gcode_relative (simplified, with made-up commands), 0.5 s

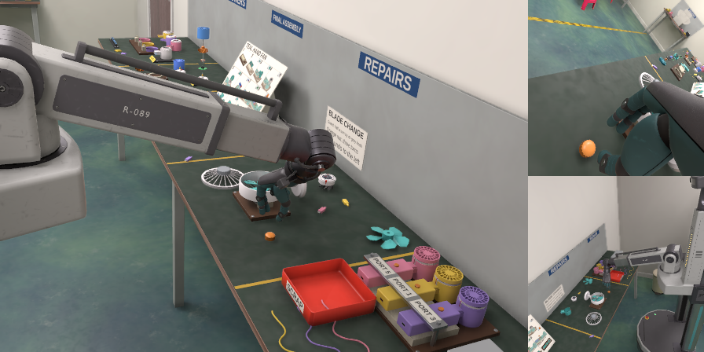R 579 -51 74, 7 1 -100, -11 99 1, 32, tips 15 24 122, 24 71 123, 6 72 123, -8 32 77, -19 33 69. Base. Camera -156 -884 712, 58 69 -44, 78 -62 7

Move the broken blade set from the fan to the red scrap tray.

G91 G1 X36.2 Y64.2 Z49.6 A2.1 B-14.6 C8.1 S32.7
M100 (little) 0.1 0.1 1.4
